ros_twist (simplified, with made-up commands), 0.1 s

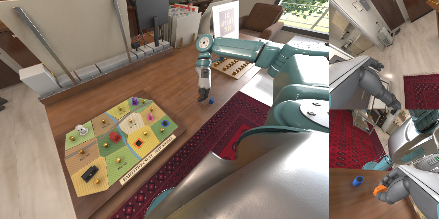R 388 -432 50, 0 0 -100, -71 70 0, 15, tips 15 32 124, 24 61 126, 6 62 125. L 95 539 309, 0 0 -100, -78 -63 0, 96, tips 15 12 123, 21 -106 124, 4 -106 125. Base. Head -39 52. Camera 198 -48 438, 48 -39 -78, -63 -78 0

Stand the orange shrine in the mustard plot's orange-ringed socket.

right_twist: {linear: {x: 0.002, y: 0.135, z: 0.172}, angular: {x: 0.03, y: 0.03, z: 0.43}}
right_gripper: {position: 0.000}
right_thumb: {thumb_x: 0.000, thumb_y: 0.000, thumb_z: 0.000}
right_index: {index_x: 0.000, index_y: 0.000, index_z: 0.000}
right_middle: {middle_x: 0.000, middle_y: 0.000, middle_z: 0.000}
left_twist: {linear: {x: 0.000, y: 0.000, z: 0.000}, angular: {x: 0.00, y: 0.00, z: 0.00}}
left_gripper: {position: 0.096}
left_thumb: {thumb_x: 0.000, thumb_y: 0.000, thumb_z: 0.000}
left_index: {index_x: 0.000, index_y: 0.000, index_z: 0.000}
left_middle: {middle_x: 0.000, middle_y: 0.000, middle_z: 0.000}
cmd_vel: {linear: {x: 0.000, y: 0.000}, angular: {z: 0.00}}
head: {pan: 0.00, tilt: 0.00}
